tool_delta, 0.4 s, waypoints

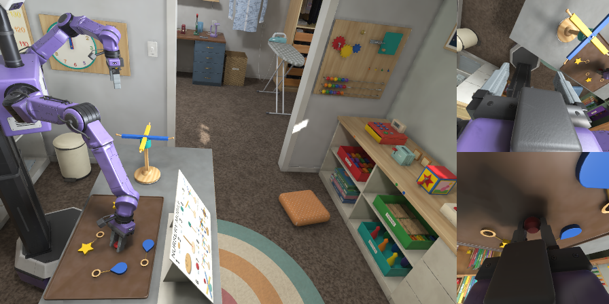R -328 972 700, -19 94 -28, 83 0 -55, 31. L -487 538 1302, 0 100 0, 47 0 -88, 94. Base. Camera 992, 7 56 83, 99 -12 0

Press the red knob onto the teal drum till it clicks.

R505497498500500500470 L505494501500500500500 B500500500
